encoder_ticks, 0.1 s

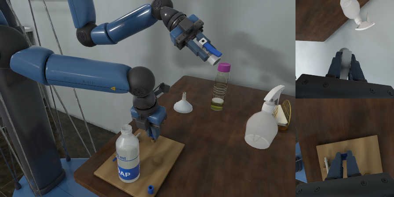R joints -29 20 62 18 -73 115, 488 84 46, 0 34 -94, 100 -1 0, 15. L joints 10 0 116 26 -62 -70, 596 218 294, 82 -25 -51, 55 61 57, 21. Torso joints 745. Base. Camera 721 -364 444, -44 77 -47, 87 49 0
1720,2270,2755,2251,1222,3360,15,2162,2044,3365,2349,1344,1255,21,745,0,0,2048

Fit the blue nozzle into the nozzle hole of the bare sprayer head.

1732,2265,2835,2275,1150,3382,0,2162,2044,3365,2349,1344,1256,0,745,0,0,2048
